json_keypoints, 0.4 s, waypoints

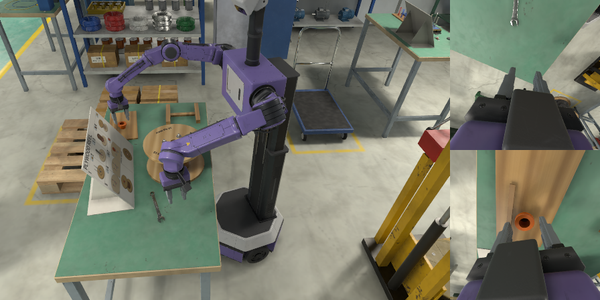R 645 -327 924, 0 0 -100, -97 -25 0, 58. L 529 440 1077, 0 0 -100, -100 -2 0, 40. Base. Camera 676 1214 1981, -29 -70 -66, -93 36 3
{"right": {"points": [644.7, -327.2, 1043.6, 682.8, -317.6, 923.7, 606.9, -336.9, 923.6]}, "left": {"points": [529.7, 440.4, 1197.1, 499.3, 439.7, 1077.2, 559.3, 441.2, 1077.0]}, "base": [0.0, 0.0, 0.000]}

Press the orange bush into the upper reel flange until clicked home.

{"right": {"points": [645.6, -323.3, 1024.5, 683.5, -314.1, 904.5, 607.5, -332.7, 904.6]}, "left": {"points": [529.9, 440.1, 1197.1, 499.5, 439.7, 1077.2, 559.5, 441.1, 1077.1]}}
